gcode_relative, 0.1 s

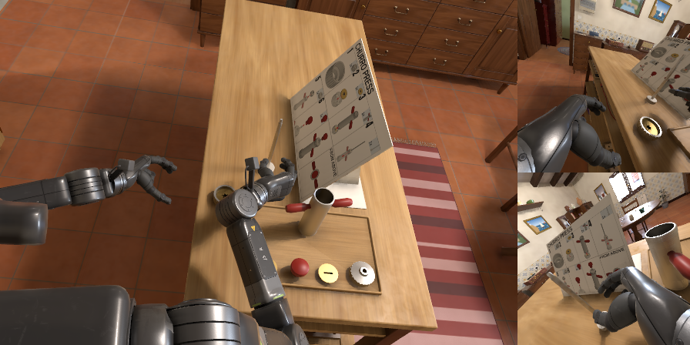R 518 -451 102, 93 -10 -36, -12 -99 -3, 30, tips 15 24 125, 24 69 126, 6 70 125, -10 41 65, -22 40 59. L 491 -182 50, -7 -76 -64, -100 9 0, 82, tips 15 2 124, 23 -95 126, 6 -95 125, -10 -40 66, -21 -39 60. Base. Camera -114 -191 888, 59 -21 -78, -13 -98 17

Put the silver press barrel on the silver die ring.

T1 G91 G1 X-0.1 Y-0.4 Z2.3 A-0.3 B0.4 C1.2 S31.4
T1 M100 (thumb) -0.1 -0.9 0.1
T1 M100 (index) 0.7 0.9 0.0
T1 M100 (middle) 0.0 1.5 0.0
T2 G91 G1 X-0.6 Y-4.1 Z0.4 A0.2 B-0.8 C0.0 S81.0
T2 M100 (thumb) 0.0 -1.8 -0.1
T2 M100 (index) 0.3 1.1 0.0
T2 M100 (middle) 0.0 1.1 0.0
